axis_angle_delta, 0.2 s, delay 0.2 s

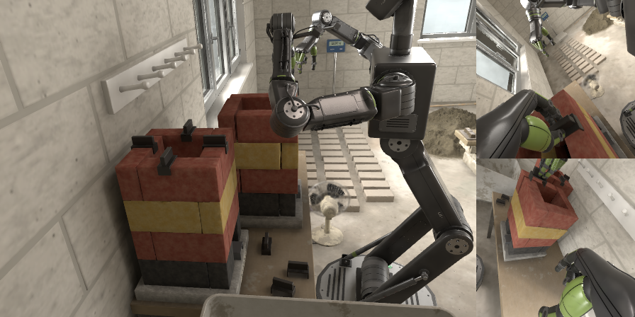R 356 -302 462, 0 0 -100, 58 81 0, 44, tips 15 6 125, 15 87 125, 6 44 74, -10 40 66, -21 39 59. L 366 82 503, -1 0 -100, -17 99 0, 7, tips 15 -37 124, 23 -59 125, 6 -59 125, -10 -43 56, -22 -42 51. Base. Camera 155 1264 813, 30 -85 -44, -95 -30 -7

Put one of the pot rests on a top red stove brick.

right position: -0.1 0.1 0.0; rotation: 0.12 -0.99 0.02 0.1; gripper: 4.4; thumb: 0.0 -0.1 0.0; index: 0.0 0.1 0.0; middle: 0.0 0.0 0.0; ring: 0.0 0.0 0.0; little: 0.0 0.0 0.0
left position: 0.2 -0.7 -0.9; rotation: -0.90 -0.42 0.09 0.5; gripper: 0.0; thumb: 0.1 -1.4 -0.5; index: -0.1 0.8 -0.3; middle: 0.0 0.6 -0.3; ring: 0.0 0.0 0.0; little: 0.0 0.0 0.0
base: 0.0 0.0 0.0
